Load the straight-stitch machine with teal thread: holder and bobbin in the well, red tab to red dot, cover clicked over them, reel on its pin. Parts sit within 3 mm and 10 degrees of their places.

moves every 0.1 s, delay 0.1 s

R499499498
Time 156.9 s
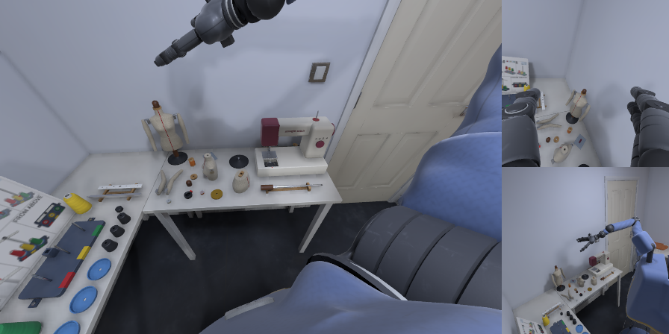C544 R450516390418534547539474588153t500408677i515590678m485590678e628481346

B502502496
B507508484
B515516468
B523523453
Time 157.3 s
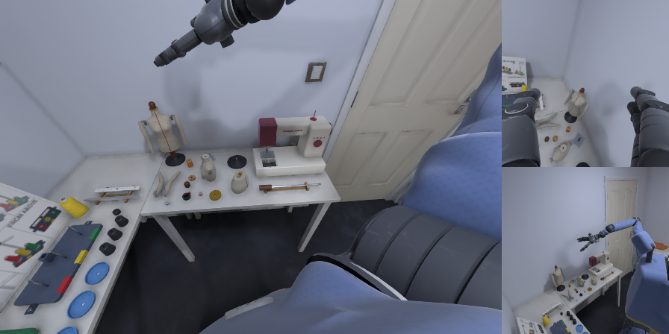C544 R449516390418534547539474588153t500408677i515590678m485590678e626481348

B529529442
R499499499 B533533433
B535534428
B535534427
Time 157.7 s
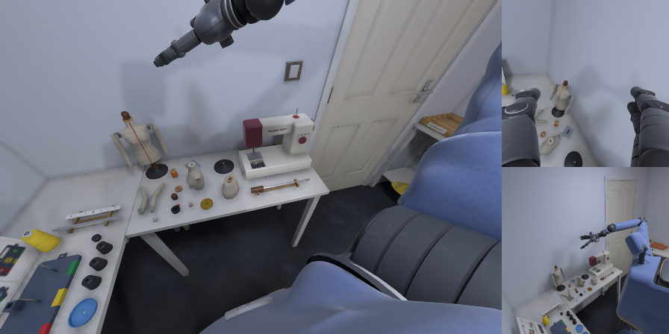C544 R449516390418534547539474588153t500408677i515590678m485590678e626481349

B534533430
B530531437
B525526448
B518519462
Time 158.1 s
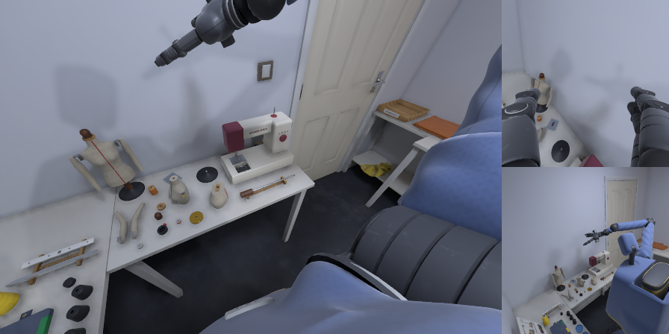C544 R450516390418534546539474588153t500408677i515590678m485590678e628482348

B510511478
hold
hold
hold
